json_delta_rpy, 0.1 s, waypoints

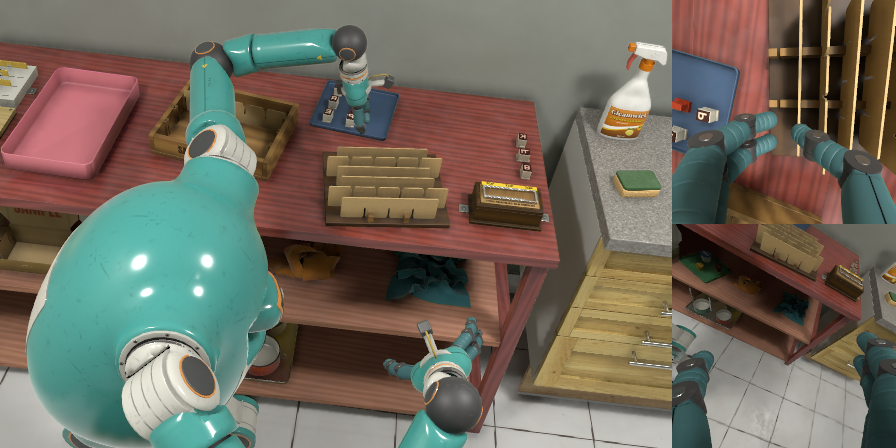R 440 -54 1027, -2 80 -60, 86 32 40, 126, tips 0 -75 146, 12 74 147, -12 74 147. L 288 596 955, 19 16 -97, 8 -99 -14, 12, tips 0 15 146, 12 -14 146, -12 -14 146. Base. Camera 282 -751 1998, -2 70 -72, 99 9 7

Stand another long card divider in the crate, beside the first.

{"right": {"position": {"x": 0.2, "y": -0.4, "z": 0.5}}, "left": {"position": {"x": 55.3, "y": -33.4, "z": -8.4}, "rotation": {"roll": -8.2, "pitch": -1.2, "yaw": 2.8}, "thumb": {"thumb_x": 0.0, "thumb_y": 0.0, "thumb_z": 0.1}, "index": {"index_x": 0.0, "index_y": -0.1, "index_z": 0.0}, "middle": {"middle_x": 0.0, "middle_y": -0.1, "middle_z": 0.0}}, "base": {"forward": 0.2, "left": 0.0, "turn_left": 0.0}}
